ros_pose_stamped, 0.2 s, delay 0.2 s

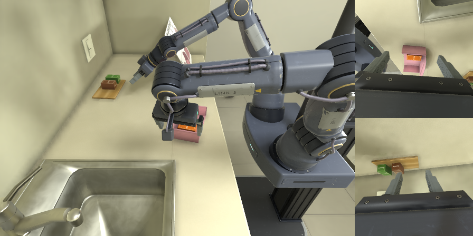R 696 -205 116, 73 -8 -68, 11 99 0, 52. L 484 198 150, -11 -41 -91, 97 -26 0, 110. Base. Camera 489 679 555, 0 -80 -61, -100 -1 0
right_pose: {position: {x: 0.6957, y: -0.2055, z: 0.1163}, orientation: {x: 0.048, y: 0.916, z: -0.023, w: 0.398}}
right_gripper: {position: 0.0524}
left_pose: {position: {x: 0.4842, y: 0.1978, z: 0.1498}, orientation: {x: 0.775, y: 0.594, z: -0.171, w: 0.132}}
left_gripper: {position: 0.1098}
base: {forward: 0.0000, left: 0.0000, turn_left: 0.000}

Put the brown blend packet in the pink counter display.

right_pose: {position: {x: 0.7649, y: -0.2751, z: 0.1041}, orientation: {x: 0.037, y: 0.914, z: -0.018, w: 0.403}}
left_pose: {position: {x: 0.4842, y: 0.1975, z: 0.1499}, orientation: {x: 0.775, y: 0.594, z: -0.172, w: 0.132}}
base: {forward: 0.0001, left: 0.0001, turn_left: 0.000}
